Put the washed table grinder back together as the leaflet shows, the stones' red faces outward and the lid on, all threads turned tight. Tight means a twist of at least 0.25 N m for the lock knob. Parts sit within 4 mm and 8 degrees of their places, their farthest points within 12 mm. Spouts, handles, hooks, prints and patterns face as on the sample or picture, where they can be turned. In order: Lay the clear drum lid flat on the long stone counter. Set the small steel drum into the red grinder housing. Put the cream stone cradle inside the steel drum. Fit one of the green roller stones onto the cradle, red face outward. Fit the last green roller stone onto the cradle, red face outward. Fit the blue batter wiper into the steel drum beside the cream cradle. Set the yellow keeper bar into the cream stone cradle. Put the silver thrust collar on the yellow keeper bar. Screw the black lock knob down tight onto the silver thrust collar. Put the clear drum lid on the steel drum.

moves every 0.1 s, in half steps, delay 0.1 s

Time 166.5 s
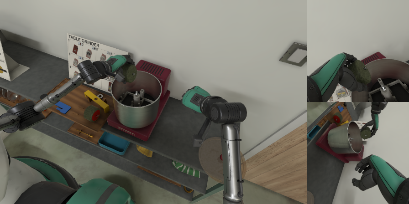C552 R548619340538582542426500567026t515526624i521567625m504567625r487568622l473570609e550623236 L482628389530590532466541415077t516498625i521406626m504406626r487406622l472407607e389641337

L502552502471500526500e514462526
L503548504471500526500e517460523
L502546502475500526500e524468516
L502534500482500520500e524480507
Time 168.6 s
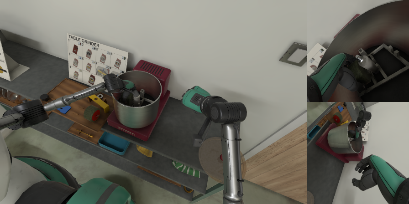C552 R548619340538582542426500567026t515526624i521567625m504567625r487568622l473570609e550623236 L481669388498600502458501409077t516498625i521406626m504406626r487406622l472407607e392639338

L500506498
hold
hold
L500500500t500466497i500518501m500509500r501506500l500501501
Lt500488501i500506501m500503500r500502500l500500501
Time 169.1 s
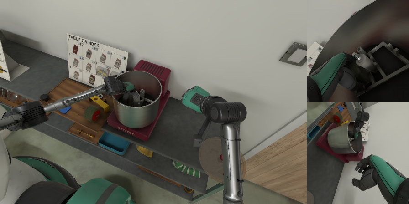C552 R548619340538582542426500567026t515526624i521567625m504567625r487568622l473570609e550623236 L481671388498600502458501409077t515498625i521406626m504406626r487406622l472407607e392640337

L500498498t500501500i500499500m500499500r500499500l500499500
L500494498t500501500i500499500m500499500r500499500
L500480498504500497500t500501500i500498500m500498500r500498500l500497499
L498462498507500494500t500501500i500498500m500497500r500497500l500497499e488492509
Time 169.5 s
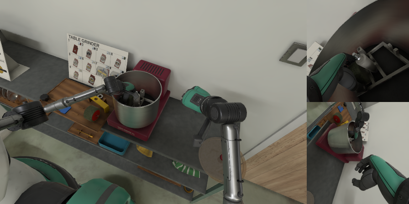C552 R548619340538582542426500567026t515526624i521567625m504567625r487568622l473570609e550623236 L481671388498600502458501409082t515501625i521404626m504404626r487405622l472406608e392640338

L496434499512500489500t500504500i500495500m500494500r500493500l500495498e482488512
L496408499515500485500t500506500l500493497e480488512
L495394497519500482500r500496500l500493497e484488511
L495392495519500482500t500503500i500499500l500496498e486486513
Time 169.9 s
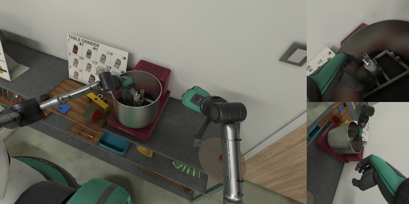C552 R548619340538582543426500567026t515526624i521567625m504567625r487568622l473570609e550623236 L481658388506599510459512410091t515505625i521399626m504399626r487399622l472401605e389638339

L493392495521500481500e486484513
L482400500523498481500i500499500e478488511
L451434502527498482500t500501500e441506500
L418472501532498485500l500501500e403520483
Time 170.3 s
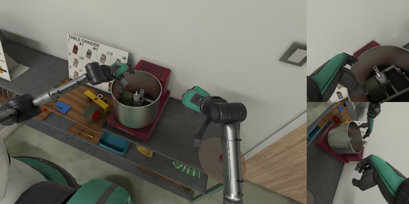C552 R548619340538582543426500567026t515526624i521567625m504567625r487568622l473570609e550623236 L480635388519595526462531413094t515508624i521398626m504398626r487397622l472398603e385635342

L396498489529498492500e381522469
L391506476525498495500e377514460
L399528466518498500500e380508453
L411550463513498503500e389500446
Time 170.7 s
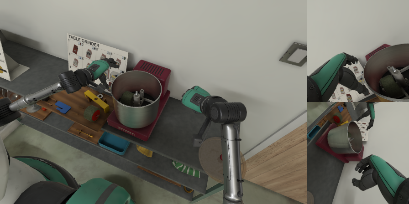C552 R548619340538582543426500567026t515526624i521567625m504567625r487568622l473570609e550623236 L460631386526585545467552421095t515508624i521399626m504398626r487397622l472399603e362639337

L428572468507498505500e405496444
L445590471501498506500e424496446
L451600471499500506500e438496447
L454598473499500506500e445492452
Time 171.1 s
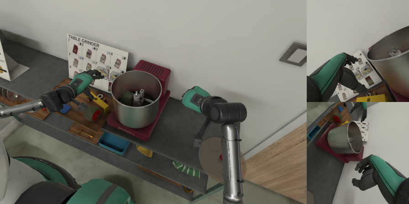C552 R548619340538582543426500567026t515526624i521567625m504567625r487568622l473570609e550623236 L444645379524583551466556425095t515508624i521399626m504398626r487397622l472399603e341639325

L455600472499500506500e454490456
L455598472499498506500e461490461
L455596472497498507500
L460588474497500507500
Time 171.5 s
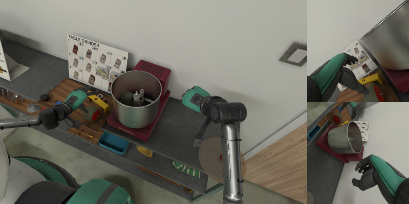C552 R548619340538582543426500567026t515526624i521567625m504567625r487568622l473570609e550623236 L434666373520584551464555425095t515508624i521399626m504398626r487397622l472399603e331637315

L472570481499500504500
L484548491
L495524497500500502500
L500508500
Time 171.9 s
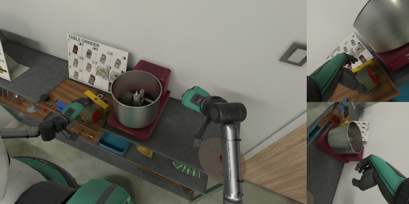C552 R548619340538582543426500567026t515526624i521567625m504567625r487568622l473570609e550623236 L428682369517585550462553424095t515508624i521399626m504398626r487397622l472399603e327637310

hold
hold
L504514509
L506530521
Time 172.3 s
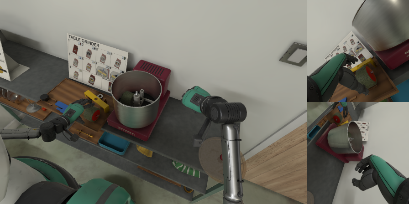C552 R548619340538582543426500567026t515526624i521567625m504567625r487568622l473570609e550623236 L428682369517585551462553424095t515508624i521399626m504398626r487397622l472399603e327637310

L508542527
L510544527
L509542525
L506534521500498498500
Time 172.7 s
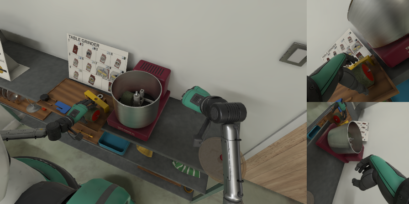C552 R548619340538582543426500567026t515526624i521567625m504567625r487568622l473570609e550623236 L429690374517585550462553424095t515508624i521399626m504398626r487397622l472399603e331641310

L504518511e509506506
L501506504500500500500e503498505
hold
hold
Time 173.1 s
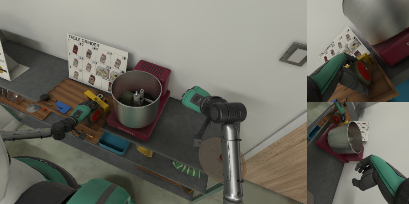C552 R548619340538582542426500567026t515526624i521567625m504567625r487568622l473570609e550623236 L430695377517585550463553424095t515508624i521399626m504398626r487397622l472399603e334643310

Lt500497500i500500499m500502500r500502500l500512506
Lt500491500i500505500m500507500r500508500
Lt500488500i500508500m500511500r500512500
Lt500489500i500499499m500511500r500512500l501502501
